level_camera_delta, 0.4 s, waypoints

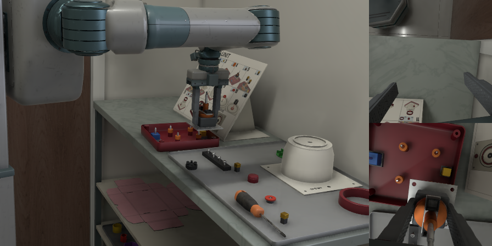R 92 463 1614, 0 100 0, 93 0 38, 58. L -188 287 1994, 0 100 0, -59 0 81, 128. Base. Camera 554, 2 28 96, 100 -5 0

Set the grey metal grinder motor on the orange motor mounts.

R436510548500502500488 L500500499500500500500 B500500500
